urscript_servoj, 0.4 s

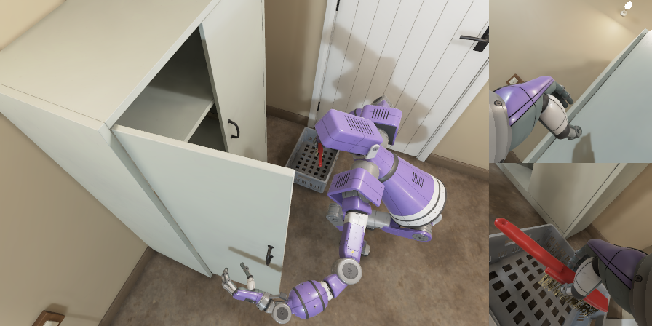R joints 38 67 -44 87 -150 4 -153, 417 -398 257, 1 -4 -100, 94 33 -1, 30, tips 15 23 124, 21 68 125, 4 68 125, -12 67 122. L joints -8 73 64 57 2 55 157, 481 674 830, 75 -66 2, -62 -71 -34, 50, tips 15 -14 124, 21 -79 125, 4 -80 125, -12 -80 122. Torso joints 70. Camera 255 871 1992, 28 -46 -84, -90 -43 -7
servoj([0.6589, 1.1727, -0.7666, 1.5099, -2.6228, 0.0672, -2.6671]) # right
rq_move(176) # right
set_thumb([0.015, 0.023, 0.124]) # right
set_index([0.021, 0.068, 0.125]) # right
set_middle([0.004, 0.068, 0.125]) # right
set_ring([-0.012, 0.067, 0.122]) # right
servoj([-0.1344, 1.2734, 1.1182, 0.9893, 0.0273, 0.9542, 2.7486]) # left
rq_move(121) # left
set_thumb([0.015, -0.014, 0.124]) # left
set_index([0.021, -0.079, 0.125]) # left
set_middle([0.004, -0.080, 0.125]) # left
set_ring([-0.012, -0.080, 0.122]) # left
set_torso([0.070])

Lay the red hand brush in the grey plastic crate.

servoj([0.6032, 1.1682, -0.6911, 1.5293, -2.5657, 0.0715, -2.7475]) # right
rq_move(216) # right
set_thumb([0.016, 0.063, 0.107]) # right
set_index([0.020, 0.048, 0.118]) # right
set_middle([0.005, 0.054, 0.120]) # right
set_ring([-0.012, 0.059, 0.119]) # right
servoj([-0.1371, 1.2481, 1.1572, 1.0076, 0.0040, 0.9619, 2.7652]) # left
rq_move(122) # left
set_torso([0.031])
